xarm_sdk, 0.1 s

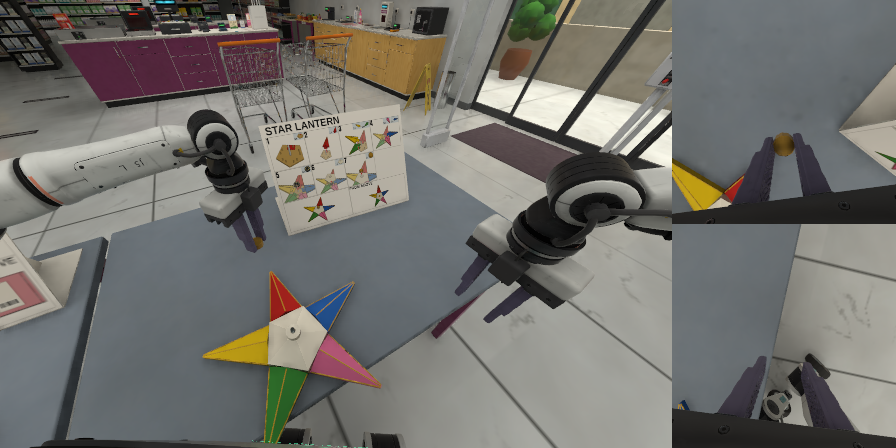R 350 -251 97, 0 0 -100, -82 -58 0, 50. L 486 210 86, 0 0 -100, 95 -32 0, 27. Base. Camera 151 4 498, 70 3 -72, 4 -100 0
right.set_servo_cartesian([350.1, -250.6, 97.0, -180.0, -0.1, -54.9])
right.set_gripper_position(332)
left.set_servo_cartesian([485.7, 210.0, 85.6, 179.8, -0.1, 71.4])
left.set_gripper_position(180)
base.move(0.0, 0.0, 0.0)

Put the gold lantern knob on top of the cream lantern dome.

left.set_servo_cartesian([481.8, 206.9, 85.6, 179.8, -0.1, 74.9])
left.set_gripper_position(101)
base.move(0.0, 0.1, 0.0)
